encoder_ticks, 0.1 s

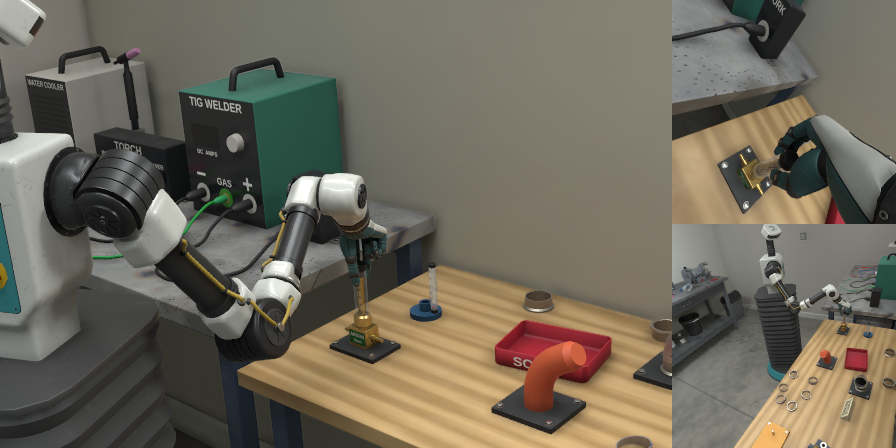R joints 25 17 97 20 -85 -3, 549 -319 156, 0 -1 -100, 100 9 0, 18, tips 16 29 124, 24 61 125, 6 63 126, -10 41 57, -21 40 52. Torso joints 453. Base. Camera -1141 -976 916, 87 36 -34, 35 -93 -8
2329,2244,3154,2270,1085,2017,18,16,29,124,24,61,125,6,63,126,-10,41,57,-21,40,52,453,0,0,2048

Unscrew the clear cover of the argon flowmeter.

2383,2323,3074,2550,1042,1704,3,16,43,120,23,54,122,6,55,123,-11,42,57,-21,40,53,453,0,0,2048
